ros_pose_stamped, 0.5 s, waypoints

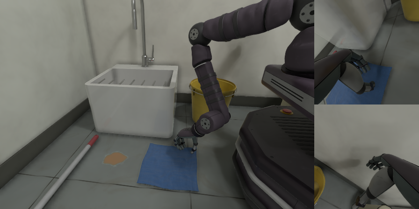R 637 95 576, 0 0 -100, 100 0 0, 114, tips 15 -24 137, 21 109 141, 4 109 141, -13 110 136, -28 111 118. L 172 479 43, 0 0 -100, -66 -75 0, 35, tips 15 -17 140, 21 -67 141, 4 -67 141, -12 -68 136, -27 -71 121. Camera -478 549 616, 89 11 -45, 12 -99 -1
right_pose: {position: {x: 0.6367, y: 0.0948, z: 0.5759}, orientation: {x: -0.707, y: -0.707, z: 0.001, w: 0.000}}
right_gripper: {position: 0.1142}
right_thumb: {thumb_x: 0.0151, thumb_y: -0.0244, thumb_z: 0.1374}
right_index: {index_x: 0.0211, index_y: 0.1092, index_z: 0.1406}
right_middle: {middle_x: 0.0039, middle_y: 0.1095, middle_z: 0.1405}
right_ring: {ring_x: -0.0126, ring_y: 0.1100, ring_z: 0.1359}
right_little: {little_x: -0.0281, little_y: 0.1111, little_z: 0.1182}
left_pose: {position: {x: 0.1723, y: 0.4788, z: 0.0430}, orientation: {x: 0.936, y: -0.353, z: -0.001, w: 0.001}}
left_gripper: {position: 0.0353}
left_thumb: {thumb_x: 0.0153, thumb_y: -0.0171, thumb_z: 0.1401}
left_index: {index_x: 0.0209, index_y: -0.0673, index_z: 0.1406}
left_middle: {middle_x: 0.0042, middle_y: -0.0674, middle_z: 0.1410}
left_ring: {ring_x: -0.0124, ring_y: -0.0685, ring_z: 0.1360}
left_little: {little_x: -0.0272, little_y: -0.0711, little_z: 0.1208}

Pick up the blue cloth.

right_pose: {position: {x: 0.6367, y: 0.0949, z: 0.5759}, orientation: {x: -0.707, y: -0.707, z: 0.001, w: 0.000}}
left_pose: {position: {x: 0.1724, y: 0.4782, z: 0.0133}, orientation: {x: 0.936, y: -0.353, z: -0.001, w: 0.001}}
left_gripper: {position: 0.0354}
left_thumb: {thumb_x: 0.0152, thumb_y: -0.0168, thumb_z: 0.1401}
left_index: {index_x: 0.0209, index_y: -0.0675, index_z: 0.1407}
left_ring: {ring_x: -0.0125, ring_y: -0.0689, ring_z: 0.1360}
left_little: {little_x: -0.0273, little_y: -0.0710, little_z: 0.1208}
